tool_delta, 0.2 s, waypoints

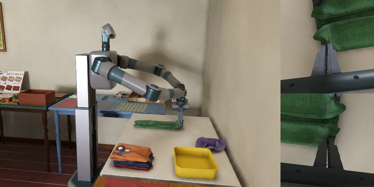R 330 640 1772, 6 99 13, 99 -4 -11, 4. L 345 641 1895, 3 99 -14, -99 4 11, 4. Base. Camera 1472, 0 22 98, 100 -2 0

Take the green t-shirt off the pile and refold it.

R501497490499500500496 L501504491501500500496 B500500500
